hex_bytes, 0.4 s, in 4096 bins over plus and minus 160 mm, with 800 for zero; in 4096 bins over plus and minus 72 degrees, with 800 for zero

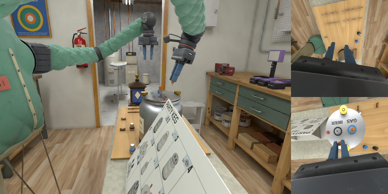R 117 112 676, -35 94 -7, -21 0 98, 11. L 16 45 1024, -1 100 0, 96 0 -28, 30. Base. Camera 1189, 0 27 96, 100 -1 0

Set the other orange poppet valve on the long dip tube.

9A37E592081B8077DFFEE7FE7FC7FD800800800BB0800800800
